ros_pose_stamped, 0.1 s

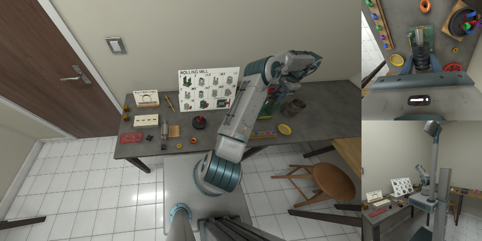R 487 -508 1003, 0 -1 -100, 100 1 0, 42. Base. Camera -7 144 1565, 53 -4 -85, -8 -100 0
pose: {position: {x: 0.4865, y: -0.5083, z: 1.0031}, orientation: {x: 0.704, y: 0.711, z: -0.004, w: 0.003}}
gripper: {position: 0.0420}
base: {forward: 0.0000, left: 0.0000, turn_left: 0.000}

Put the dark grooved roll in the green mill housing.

pose: {position: {x: 0.4873, y: -0.5078, z: 0.9777}, orientation: {x: 0.704, y: 0.710, z: -0.004, w: 0.004}}
gripper: {position: 0.0319}
base: {forward: -0.0001, left: 0.0000, turn_left: 0.000}
